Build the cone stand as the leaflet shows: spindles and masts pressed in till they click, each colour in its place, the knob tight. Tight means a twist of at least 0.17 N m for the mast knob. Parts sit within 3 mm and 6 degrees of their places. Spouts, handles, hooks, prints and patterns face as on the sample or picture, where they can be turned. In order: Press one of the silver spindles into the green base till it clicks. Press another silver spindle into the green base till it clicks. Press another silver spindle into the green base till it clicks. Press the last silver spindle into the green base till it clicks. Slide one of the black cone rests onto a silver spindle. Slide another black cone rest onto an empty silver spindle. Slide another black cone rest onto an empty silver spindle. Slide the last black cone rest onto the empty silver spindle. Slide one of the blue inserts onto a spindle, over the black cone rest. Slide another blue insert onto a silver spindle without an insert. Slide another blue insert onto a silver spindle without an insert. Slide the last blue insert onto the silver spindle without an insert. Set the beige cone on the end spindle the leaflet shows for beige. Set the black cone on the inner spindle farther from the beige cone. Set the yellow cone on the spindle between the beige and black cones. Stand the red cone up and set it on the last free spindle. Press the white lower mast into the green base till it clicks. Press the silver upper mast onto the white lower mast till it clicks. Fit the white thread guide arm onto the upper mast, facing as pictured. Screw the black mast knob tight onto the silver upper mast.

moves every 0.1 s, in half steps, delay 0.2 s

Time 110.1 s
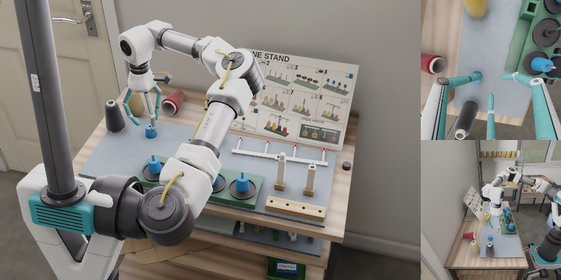C542 R441750550500600499443499418053t500467700i529517699m472516699e507668493

R496530524
hold
R497502500503500500500
hold
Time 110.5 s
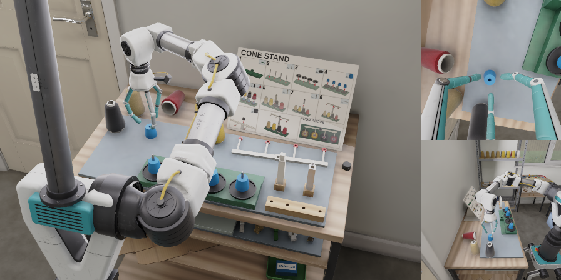C542 R440757558500600499443500418053t500467700i529517699m472516699e502672496

R497498497
hold
R499508499t500505499i496498500m504498500
R499524499t500505499
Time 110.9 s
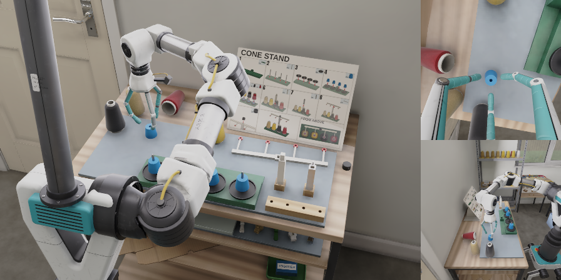C542 R440757559500600500443500418053t500467700i529517699m472516699e503672496

R499538499t500505500i496498500m504498500
R496546499t500504500i496498500m504498500
R496540499t500504500i496498500m504498500
Rt500504500i497498500m504498500
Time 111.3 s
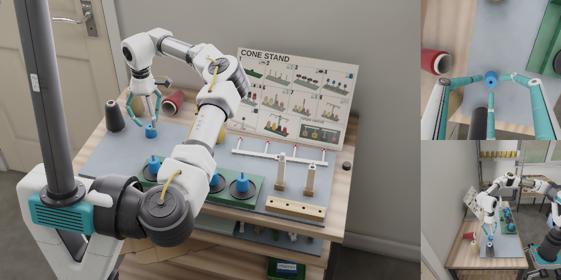C542 R440762559500600500443500418042t500473699i524514699m476514699e503675496

R499512499t500504500i497498500m503498500
R499502499t500504500i497498500m503498500
Rt500504500i497498500m503498500
Rt500499500i501500500m499500500
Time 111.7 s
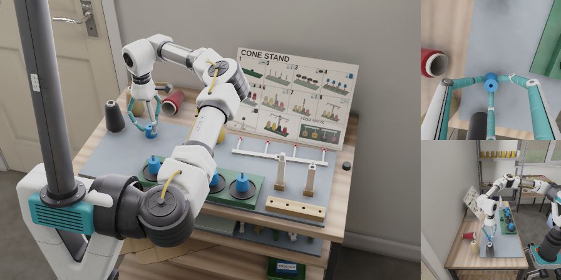C542 R440766559500600500443500418032t500479699i520512699m481512699e503677497

Rt500503499i495497499m505497499
Rt500507498i490494497m510494497
R499490496t500511497i486492496m514492496
R503476489
R511458472
R524442448
R538434422
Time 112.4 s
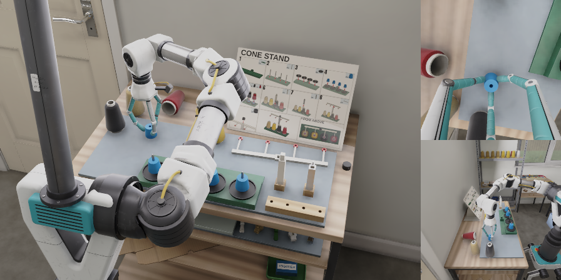C542 R440764558500600500443500418029t500480699i519511699m482511699e504675496

R550432402
R557434390
R559438384
R559440381e588464424
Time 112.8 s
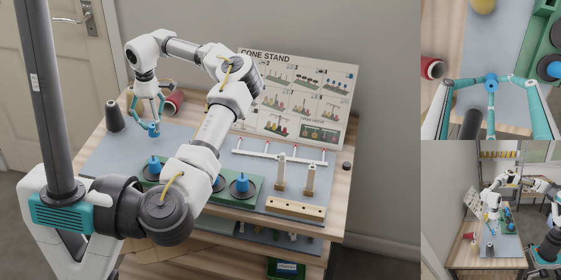C542 R446754546500600501443501418029t500480699i519511699m482511699e517667488

R559442381e583466419
R559442381e584470414
R559444381e581476408
R559450384e578482405
